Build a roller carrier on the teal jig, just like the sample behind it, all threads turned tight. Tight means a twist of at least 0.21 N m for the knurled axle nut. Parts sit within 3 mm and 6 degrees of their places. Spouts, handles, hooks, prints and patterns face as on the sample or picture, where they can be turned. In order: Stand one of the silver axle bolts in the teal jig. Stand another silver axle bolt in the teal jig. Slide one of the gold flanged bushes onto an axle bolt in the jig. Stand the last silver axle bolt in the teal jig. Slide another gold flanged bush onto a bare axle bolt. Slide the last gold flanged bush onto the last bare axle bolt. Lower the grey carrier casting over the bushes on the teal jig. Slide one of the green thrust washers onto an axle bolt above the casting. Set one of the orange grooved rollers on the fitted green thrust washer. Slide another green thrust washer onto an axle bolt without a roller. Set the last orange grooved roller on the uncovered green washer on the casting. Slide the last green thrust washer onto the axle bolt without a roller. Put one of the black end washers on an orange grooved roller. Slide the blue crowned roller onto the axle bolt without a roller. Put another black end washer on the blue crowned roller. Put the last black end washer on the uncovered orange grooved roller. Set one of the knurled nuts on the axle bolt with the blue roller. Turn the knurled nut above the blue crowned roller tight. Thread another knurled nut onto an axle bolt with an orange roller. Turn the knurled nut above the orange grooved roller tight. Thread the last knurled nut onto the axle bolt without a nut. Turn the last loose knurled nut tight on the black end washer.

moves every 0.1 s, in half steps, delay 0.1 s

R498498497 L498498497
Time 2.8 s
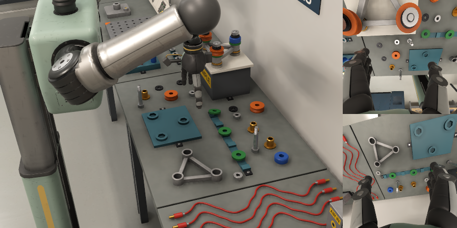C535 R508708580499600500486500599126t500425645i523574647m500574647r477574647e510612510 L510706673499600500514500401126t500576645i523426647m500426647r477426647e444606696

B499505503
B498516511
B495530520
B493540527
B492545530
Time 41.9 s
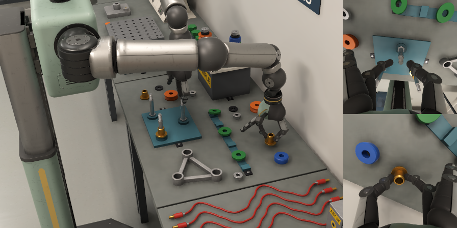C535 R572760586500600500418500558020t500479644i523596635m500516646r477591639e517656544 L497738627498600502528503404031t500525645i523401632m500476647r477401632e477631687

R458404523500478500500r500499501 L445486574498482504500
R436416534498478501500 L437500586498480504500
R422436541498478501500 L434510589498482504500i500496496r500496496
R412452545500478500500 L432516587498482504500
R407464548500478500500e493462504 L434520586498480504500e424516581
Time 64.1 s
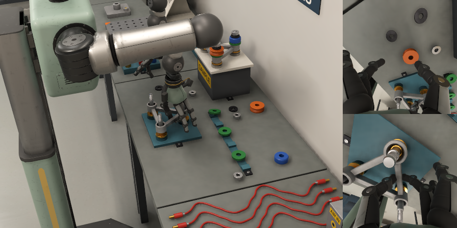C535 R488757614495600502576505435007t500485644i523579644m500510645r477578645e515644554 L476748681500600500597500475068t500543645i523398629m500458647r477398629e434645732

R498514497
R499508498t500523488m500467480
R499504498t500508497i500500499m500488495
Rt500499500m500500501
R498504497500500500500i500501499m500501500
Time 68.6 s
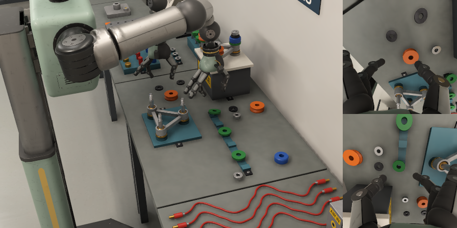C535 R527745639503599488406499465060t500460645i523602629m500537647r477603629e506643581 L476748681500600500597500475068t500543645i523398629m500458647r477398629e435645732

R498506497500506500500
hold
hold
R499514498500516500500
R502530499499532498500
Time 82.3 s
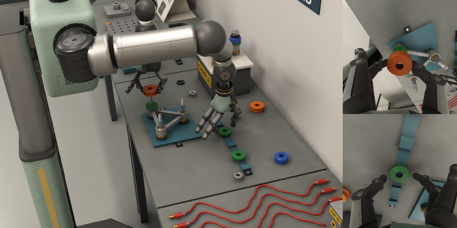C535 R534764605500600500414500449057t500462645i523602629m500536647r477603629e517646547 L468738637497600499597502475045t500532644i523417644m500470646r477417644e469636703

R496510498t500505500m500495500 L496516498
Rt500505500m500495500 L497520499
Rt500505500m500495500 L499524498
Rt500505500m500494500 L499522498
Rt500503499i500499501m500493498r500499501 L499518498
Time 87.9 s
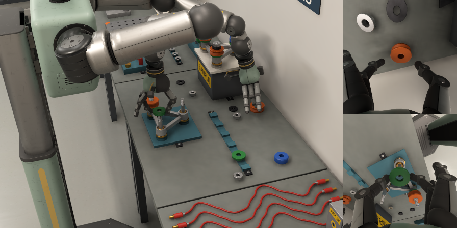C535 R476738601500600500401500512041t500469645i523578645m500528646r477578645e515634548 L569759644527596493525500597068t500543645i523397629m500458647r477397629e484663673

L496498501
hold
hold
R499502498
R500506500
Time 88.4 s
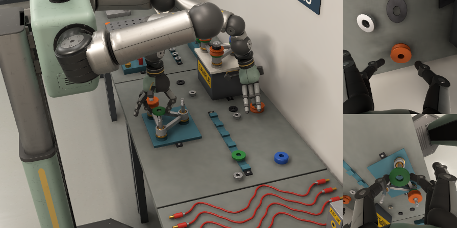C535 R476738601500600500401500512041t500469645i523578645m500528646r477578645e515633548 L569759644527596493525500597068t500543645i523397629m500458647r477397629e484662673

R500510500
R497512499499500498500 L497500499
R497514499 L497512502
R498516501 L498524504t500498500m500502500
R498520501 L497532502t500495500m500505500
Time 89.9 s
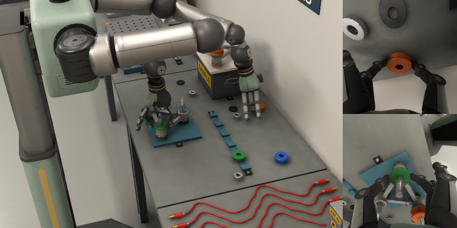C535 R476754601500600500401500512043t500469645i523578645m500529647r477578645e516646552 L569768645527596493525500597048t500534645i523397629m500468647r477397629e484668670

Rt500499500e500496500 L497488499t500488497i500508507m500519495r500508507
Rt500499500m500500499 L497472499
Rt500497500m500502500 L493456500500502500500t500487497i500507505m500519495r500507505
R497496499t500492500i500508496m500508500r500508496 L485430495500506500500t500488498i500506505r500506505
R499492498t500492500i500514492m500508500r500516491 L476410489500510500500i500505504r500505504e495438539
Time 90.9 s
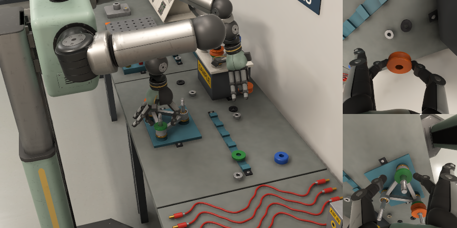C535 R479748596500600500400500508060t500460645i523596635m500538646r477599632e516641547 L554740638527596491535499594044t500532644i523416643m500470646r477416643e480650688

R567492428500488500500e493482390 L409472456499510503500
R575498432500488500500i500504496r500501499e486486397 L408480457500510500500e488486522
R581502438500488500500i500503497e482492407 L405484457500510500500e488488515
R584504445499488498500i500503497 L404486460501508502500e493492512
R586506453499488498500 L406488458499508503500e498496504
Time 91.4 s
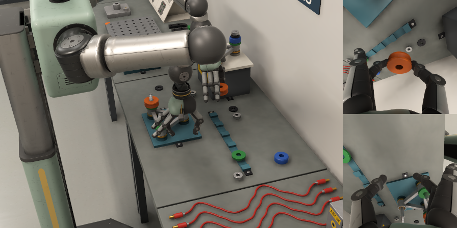C535 R500747578500600500400500496060t500460645i523600632m500538646r477602629e514637519 L529734626526596488543500590044t500532644i523416643m500470646r477416643e475646696

R589508461500488500500 L404492460498510501500e501496497
R592510466500488500500 L406494458500510500500
R595512474499486498500 L404494460500510500500
R595514481499486498500 L403494458500510500500e511474473
R593520492499488498500 L404498460501508502500e515464461
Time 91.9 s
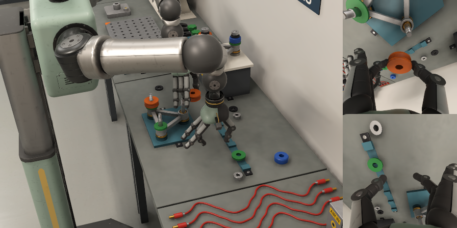C535 R525751569499600500401499484060t500460645i523600632m500538646r477602629e511638508 L504732615525596486551500586044t500532644i523416643m500470646r477416643e475644695

R585528499501488497500 L406500458501508502500e519480459
R559532507501488497500i500504496e514530532 L406504458499510503500e521496451
R532532508499490498500e511536521 L410508461498510501500e519478445
R510522505499494498500e505528511 L431514471500508500500e517480449
R500508500 L456518483500508500500e510500467
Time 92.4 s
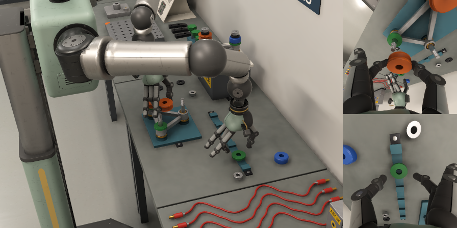C535 R542759569499600500403499474060t500460645i523600632m500538646r477602629e514644514 L479733604523596484558500581044t500532644i523416643m500470646r477416643e481637681

L476514492e505512490
R497498502500500500500 L492506498
hold
L499500503
hold
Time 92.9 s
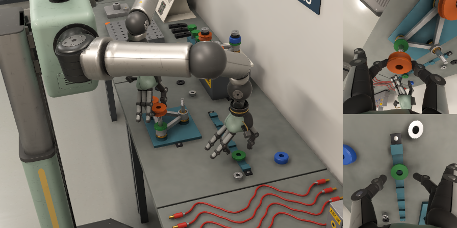C535 R543760569500600500404500473060t500460645i523600632m500538646r477602629e514645515 L476736602522596483560500580044t500532644i523416643m500470646r477416643e483638676

hold
L498502504497502499500
L500508507496500501500
L500510507496500501500
L499510503
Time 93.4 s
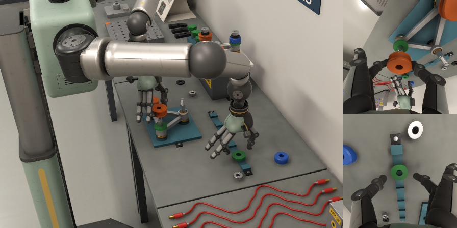C535 R542760569500600500404500473060t500460645i523600632m500538646r477602629e514645514 L476738603522596481560502580044t500532644i523416643m500470646r477416643e482639679

L498514501
L497516499
L497520499
R498500501 L497524502
R497510502 L497522502
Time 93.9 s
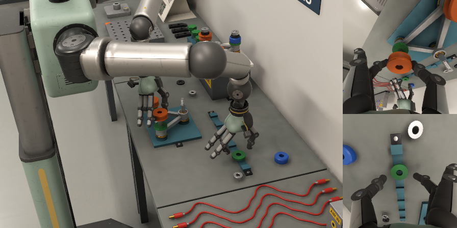C535 R542760569500600500404500473060t500460645i523600632m500538646r477602629e514645514 L476743602522596481561502580044t500532644i523416643m500470646r477416643e482644680

R498522504t500502500i500503498m500498500 L498518501
R497524502t500505500m500495500 L498520501
R497520502 L498522501
R498514501t500505500m500495500 L498520501
R498510501t500505500m500495500 L497516502t500491499i500496498m500514497r500496498
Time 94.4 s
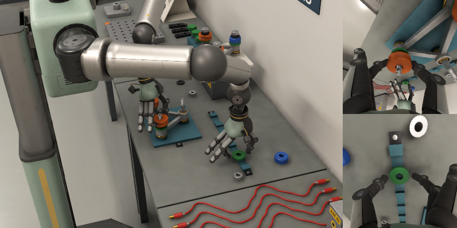C535 R542765569500600500404500473052t500464645i523602630m500534646r477602629e514648516 L476749602522596481561502580044t500532644i523416643m500470646r477416643e483649680

Rt500505500m500495500 L497510502t500497499i500499499m500505499r500499499
Rt500505500m500495500 Lt500501500i500501500m500500499r500501500
Rt500505500m500495500 L498500501i500501501m500499500r500501501
Rt500503500i500499501m500494499r500499501 Lt500501500
R498494501t500507498i500494505m500487496r500495504 Lt500501500
R498488501t500511497m500481494r500494505 Lt500504500i500498499m500498500r500498499
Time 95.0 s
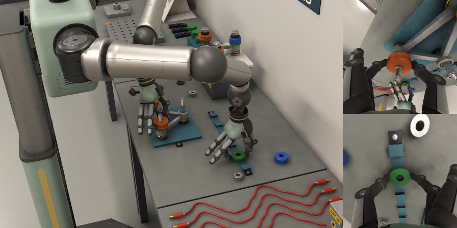C535 R542766569500600500404500473044t500469645i523602629m500530647r477602629e514649516 L476751603522596481561502580048t500533645i523415643m500467646r477415643e483652680

R496472501500506500500i500494505m500482495r500494505 Lt500508500i500492495m500493500r500492495
R494454502500514500500t500513497i500494505r500494505 Lt500510500i500488491m500489500r500488491
R493432507500524500500i500494505m500482496r500493505 L496496501i500491494r500491494
R487418516500532500500i500493505r500493505 L496490501i500489491m500496500r500489491
R474416529500536500500m500482495r500493504e496458501 L497474502503500501500
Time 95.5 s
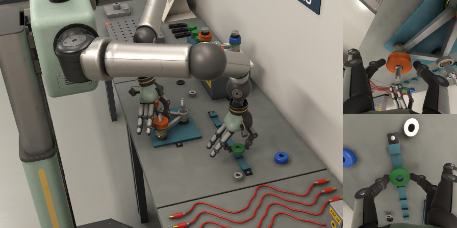C535 R542757570500600500401500483042t500469645i523594637m500528646r477593636e513645513 L476751603522596481560502580066t500541645i523408638m500458647r477408638e483652680

R463426543500536500500t500512497r500493504 L497456507504502502500
R455440556500536500500i500497502r500493504 L496434524503502505500i500496497r500496497e486438523
R446456564498536501500i500497502r500493504 L496424545503502505500
R444466568498536501500r500494503 L495440573506504506500i500499499r500499499
R441474574501538502500e509482558 L496464596506504506500
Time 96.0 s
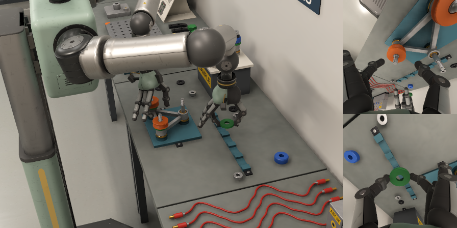C535 R532739582501600500402500517041t500469645i523587641m500528646r477583643e513637517 L476737607519597483561502579068t500543645i523397629m500457646r477397629e480639685

R441482574501538502500e507474562 L495484606506504506500i500498498r500498498
R442486571500536500500r500498501e507488565 L494498609506504506500
R440490570500536500500e507502565 L493508607506504506500
R440492573501538502500e502492573 L494512609507504507500
R440494573501536502500e498486578 L495514606507504507500
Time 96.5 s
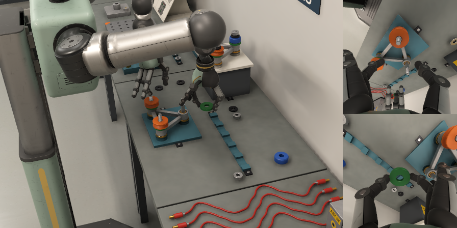C535 R517734601500600500413501550041t500469645i523586642m500528646r477579645e515633534 L475733636513598487565501576069t500544645i523399631m500457646r477399631e461636712

R440496570500536500500e497498576 L496516603506502506500
R440500570502538499500e494508578 L495520606508502505500
R444506568503538501500 L495522606508504505500
R456516553501536502500 L496522603508504505500
R470522531501534502500e494514542 L496522600508504505500
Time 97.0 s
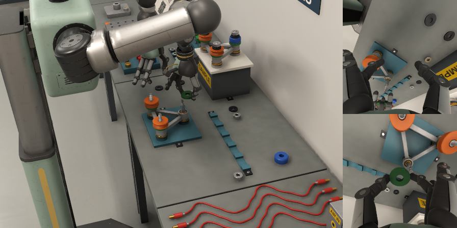C535 R501734621500600500436500577041t500469645i523586642m500528646r477578645e514633554 L473739665507599492567501574069t500544645i523399631m500457646r477399631e436640731

R486516511502520499500e494498523 L496524600509504506500
R497506499502506499500e495490510 L496526596509504506500
L496526572508504505500
R499498496 L498524544508502505500
L497516521
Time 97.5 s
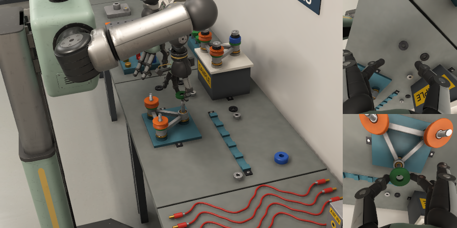C535 R497738626500600500449500586041t500469645i523586642m500528646r477578645e512633561 L472746691501600498570500571069t500544645i523399631m500457646r477399631e420645737

hold
L499498498500500500500
hold
hold
hold
hold
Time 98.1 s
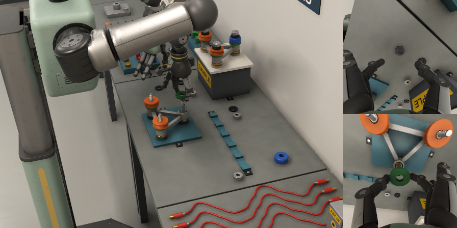C535 R497738626500600500449500586041t500469645i523586642m500528646r477578645e512633560 L472748695500600500570500571069t500544645i523399631m500457646r477399631e420646737

L501498494
R499498496
L501498494
hold
hold
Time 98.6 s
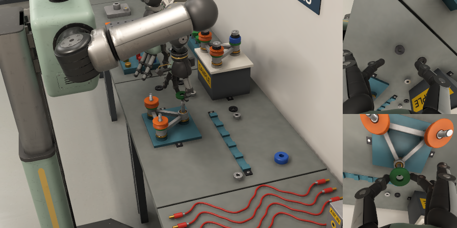C535 R497738625500600500449500586041t500469645i523586642m500528646r477578645e512633560 L472748694500600500570500571069t500544645i523399631m500457646r477399631e421646737

hold
Lt500501501m500499501
Lt500509503m500492502
Lt500518503m500481502
Lt500526501m500474500
Lt500523498m500477498
Lt500516498
Lt500509498
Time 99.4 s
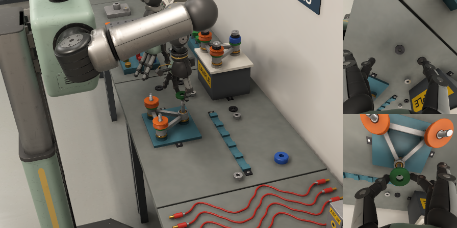C535 R497738625500600500449500586041t500469645i523586642m500528646r477578645e512633560 L472748694500600500570500571118t500567647i523399631m500432648r477399631e421646736

hold
hold
R499502496 L496504498t500497500i500499499m500503500r500499499
R498506494 L496510498t500493500m500506500
R499510496 L499514498t500491500m500509500
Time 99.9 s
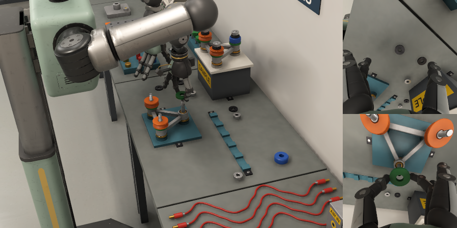C535 R497738625500600500449500586041t500469645i523586642m500528646r477578645e512633560 L472749694500600500570500571126t500575646i523399630m500427647r477399630e421646736

R499512498 L499514498t500490499i500498498m500510500r500498498
R499514498 L499512498t500491499m500510499e508500497
R498516497 L498512497t500492499m500511499e508500497
R498520497 L498512497t500494500m500510500e509502499
R498522497 L496512498t500494500m500510500
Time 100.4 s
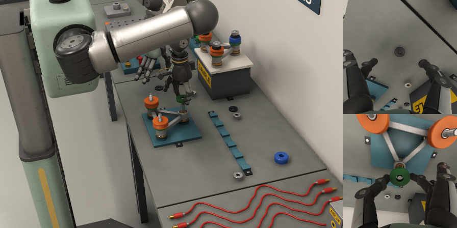C535 R497742625500600500449500586041t500469645i523586642m500528646r477578645e513636560 L472753694500600500570500571100t500561645i523400631m500443647r477400631e423647736

R499522498 L497514499t500493500m500511499
R498522497 L499514498t500492500m500512494
R499522498 L501512497t500492500m500512490
R498528497 L498512497t500492499m500511486
R498526497 L498512497t500491496m500504493
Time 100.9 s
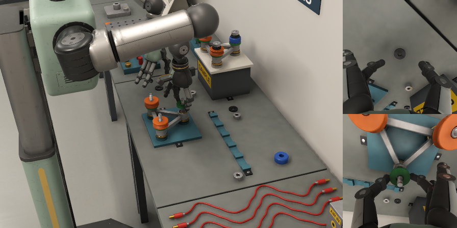C535 R497748625500600500449500586041t500469645i523586642m500528646r477578645e513640562 L472757694500600500570500571073t500552645i523400631m500461641r477400631e424648736

R499522498t500509498m500486497 L499512498t500491493m500503494
R499516498t500503499m500495499 L499512498t500491490m500503497e504514499
R498508497t500499500m500501500 L499512498t500491488
R498502497 L498512497t500494492
Rt500499500 L498512497
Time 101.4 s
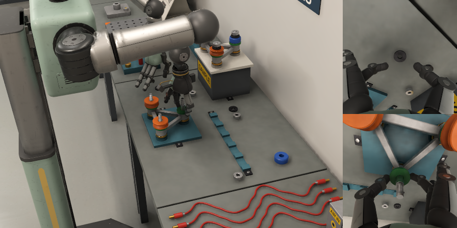C535 R497754625500600500449500586044t500468645i523586642m500530647r477578645e513644563 L472761694500600500570500571051t500538636i523400631m500469631r477400631e425651736

R499498498t500499500m500501500 L496514498t500499497
Rt500497500m500502500 L499512498t500498498
R499496498t500493500i500505496m500507500r500508496 L501512497t500500502i500498498m500502500r500498498
R501492497t500493500i500509494m500507500r500514492 L499510498t500498502i500499499m500506498r500499499
R502482496i500513490r500517490 L499506498t500499499i500498498m500499500r500498498
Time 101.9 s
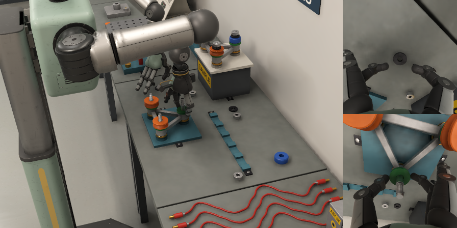C535 R497754625500600500449500586050t500465645i523586641m500533647r477579645e513644563 L472765694500600500570500571046t500534629i523400631m500470631r477400631e426653735

R511472495i500510492r500513491 L499502498i500496496m500498500r500496496
R538468489i500505496m500501500r500511492e500474486 L498500497i500496496m500497501r500496496
R570472483i500508493r500508494e502474477
R587482472i500507494
R595490462i500504496r500502498
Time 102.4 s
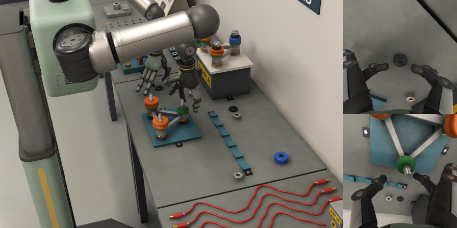C535 R506748624500600500449500586060t500460645i523598633m500538647r477601631e514639559 L472766694500600500570500571045t500532629i523400632m500470630r477400632e426654735

R593496456i500502498
R593498452r500502498
R588498448i500504497r500503497
R587500443e502496475
R584502438i500502498
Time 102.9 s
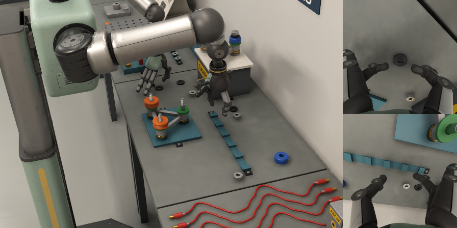C535 R532747612500600501449499586060t500460645i523601631m500538647r477600631e516638548 L472766694500600500570500571045t500532629i523400632m500470631r477400632e426653735

R584504435499502498500
R581506430
R578506430
R573506429e504524476 L499498498
R571508425e504530476
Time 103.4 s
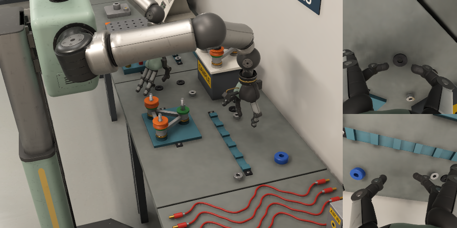C535 R555748595500600500450500586060t500460645i523603629m500538647r477601631e516639541 L472766694500600500570500571045t500532629i523400632m500470631r477400632e426653735

R566512421e504534483
R565514417e502532489
R555520416e501536490
R546526417e502542489
R529530438
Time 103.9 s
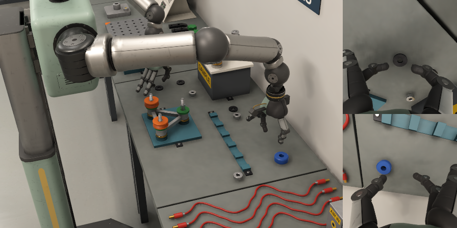C535 R573752574500600500450500586060t500460645i523603629m500538647r477601631e517647535 L472766694500600500570500571045t500532629i523400632m500470631r477400632e426654735

R514532462
R504520483
R499506496
hold
R497500499
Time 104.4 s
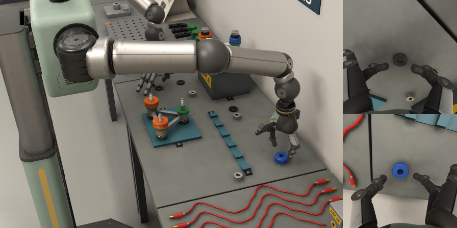C535 R578759565500600500450500586060t500460645i523603629m500538647r477600631e517653534 L472766694500600500570500571045t500532629i523400632m500470631r477400632e426653735

R497500499
hold
hold
hold
R496498501 L497498499
hold
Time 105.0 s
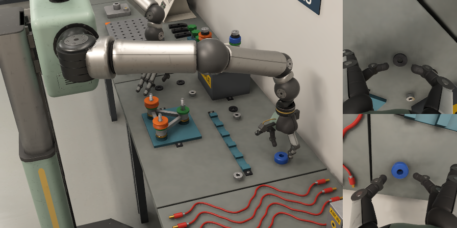C535 R578759565500600500450500586060t500460645i523603629m500538647r477600631e517653534 L472766694500600500570500571045t500532629i523400632m500470631r477400632e426653735

L497498499
R496498498
hold
hold
L499510498
L497522499
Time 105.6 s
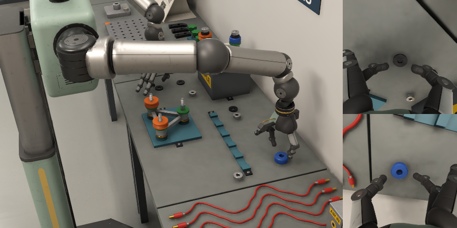C535 R578759565500600500450500586060t500460645i523603629m500538647r477600631e517653534 L472767694500600500570500571045t500532629i523400632m500470631r477400632e426653735

L497524499
L499518498t500496500i500497497m500502500r500497497
L498512497t500493500m500505500
L496508498
Lt500495500m500505500
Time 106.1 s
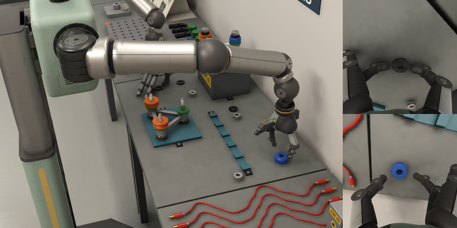C535 R578759565500600500450500586060t500460645i523603629m500538647r477600631e517653534 L471772694500600500570500571038t500529629i523401632m500473631r477401632e427656735

Lt500497500m500505500
Lm500505500
Lt500502500m500501500
Lt500499499i500498499m500505498r500498498
Li500501500m500504498r500501500
Lt500496499i500502501m500505498r500501501
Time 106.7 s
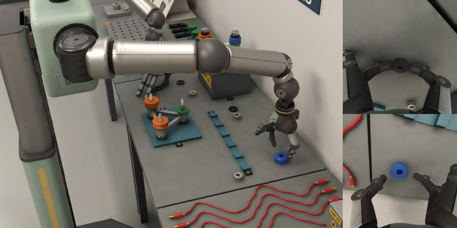C535 R578759565500600500450500586060t500460645i523603629m500538647r477600631e517653534 L471772694499600499570501571032t500527629i523400632m500477630r477401632e427656735

Li500505504r500502501
L500496500i500505504
L500490500i500505504m500505499r500502502
L498474501i500506504r500506504
L498452497t500496499i500505504m500506499r500506504
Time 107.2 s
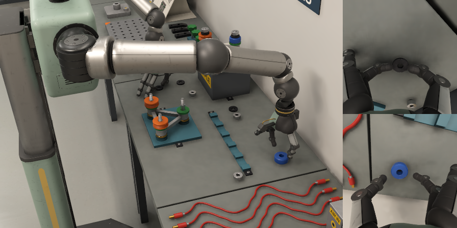C535 R578759565500600500450500586060t500460645i523603629m500538647r477600631e517653534 L471771694499600500570501571029t500525629i523405635m500478630r477403634e427656735

Re500506507 L498424489t500495498i500505503m500507498e489464505
L495404482t500494498i500505503m500508497r500505503e489458502
L493400464t500493497i500505503m500509496r500505503e502456499
L492408443i500505503m500510496r500505503
L492426422t500492496i500505503m500511495r500505503
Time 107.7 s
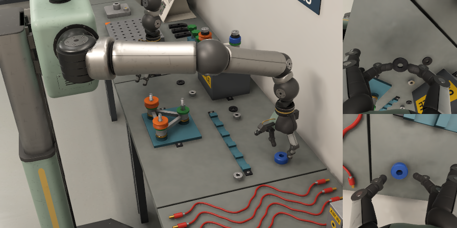C535 R578759565500600500450500586060t500460645i523603629m500538647r477600631e517654533 L471748689500600500570500571029t500525629i523412640m500478631r477412639e423647736

L490448408i500506503m500512495r500505503
L491462398i500505503r500505503
L491472391i500505502r500506503e600460445
L488482391e604452430
L488488391e604466418
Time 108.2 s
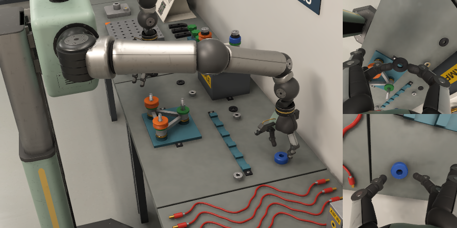C535 R578759565500600500450500586060t500460645i523603629m500538647r477600631e517653534 L469737662500600500570500571029t500525629i523420644m500478631r477419644e443638727

L488494391i500501501m500513494r500502501
L487502399
L490514423
L495520456
L497516481
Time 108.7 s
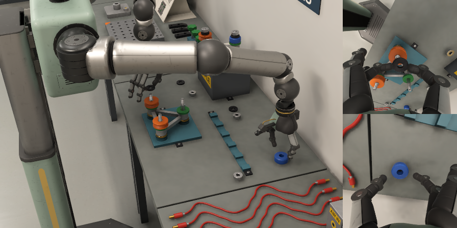C535 R578759565500600500450500586060t500460645i523603629m500538647r477600631e517653534 L467738637500600501570500571029t500525629i523421645m500478631r477422645e468635704

L498508497
L497502502
hold
hold
hold
R497510499 L498502501497502499500
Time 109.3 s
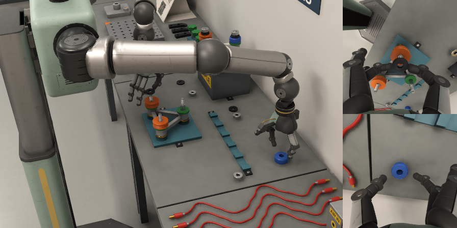C535 R578759565500600500450500586060t500460645i523603629m500538647r477600631e517653534 L467740636500600500570500571029t500525629i523422645m500478631r477422645e470637702

R497524502t500502500m500498500r500502498 L498506504496500501500
R497532502t500505500m500495500 L498510504
R498530501 L498510501498500501500
R496524498t500505500m500495500 L497510499
R496512498t500505500m500495500 L497510499
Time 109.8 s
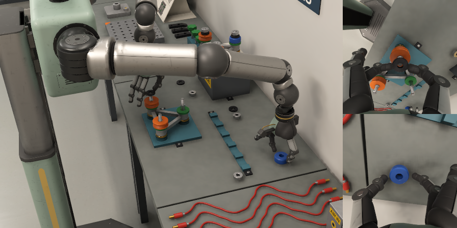C535 R578765565500600500450500586054t500463645i523603629m500534647r477600632e517658536 L467742637499600498570502571029t500525629i523422645m500478631r477422645e469639704

Rt500505500m500495500 L497514499
Rt500505500m500495500 L497518499
Rt500501500m500495500 L498520501
Rt500503500i500499501m500495499 L498518501t500494498i500501500m500510496e502510499
R497494499t500507499i500495504m500488497r500500499 L497512499t500498499i500501500m500503499
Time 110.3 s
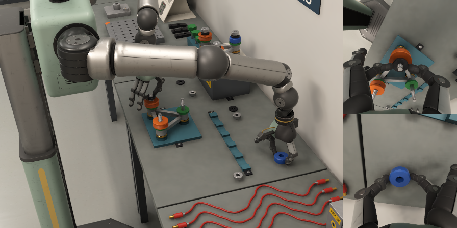C535 R578767565500600500450500586044t500468645i523603629m500530647r477600632e517659536 L467747637499600498570502571029t500525629i523422645m500478631r477422645e470643704

R497488499t500512497i500494505m500482495r500497503 L497506499t500501500i500499500m500499500
R496474501t500512497i500494505m500482495r500494505 Li500499500
R494458502t500514497i500494505m500481495r500494504 Lt500502500
R489430505500502500500i500494505r500494504 Lt500502500m500498500
R479412511i500493505r500496503 Lt500504500m500496500
